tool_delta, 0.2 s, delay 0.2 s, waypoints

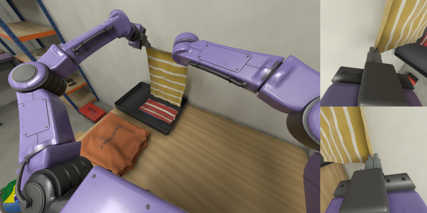R 127 221 547, 23 43 88, 23 -90 38, 5. L -72 215 668, 42 59 69, -30 81 -50, 2. Base. Head 22 48. Camera 1456, 0 74 67, 100 0 0

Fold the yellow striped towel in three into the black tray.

R500496502501500500495 L500503502501500499502 B500500500 E496497
